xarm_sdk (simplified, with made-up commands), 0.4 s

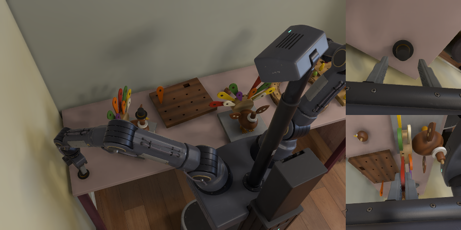R 341 -256 273, 8 52 -85, -99 15 0, 6. L 367 634 76, 0 0 -100, -94 -35 0, 56. Base. Camera -413 538 1318, 55 -25 -79, -42 -91 0
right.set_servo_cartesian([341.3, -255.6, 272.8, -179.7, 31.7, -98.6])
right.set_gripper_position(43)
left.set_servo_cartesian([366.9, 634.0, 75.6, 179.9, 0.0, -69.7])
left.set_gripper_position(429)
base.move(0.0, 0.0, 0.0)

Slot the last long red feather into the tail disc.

right.set_servo_cartesian([341.9, -251.1, 263.1, -179.7, 31.7, -98.5])
right.set_gripper_position(0)
left.set_servo_cartesian([367.0, 633.9, 75.5, 179.9, 0.0, -69.7])
base.move(-0.1, 0.0, 0.0)
